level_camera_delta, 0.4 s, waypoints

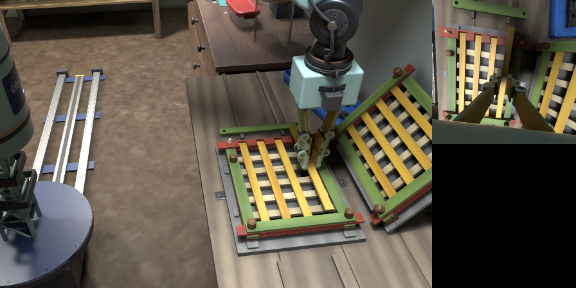R 211 648 756, 0 100 2, 99 0 14, 17. Camera 706, 0 63 78, 100 1 0

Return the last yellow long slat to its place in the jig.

R502505487504500500483
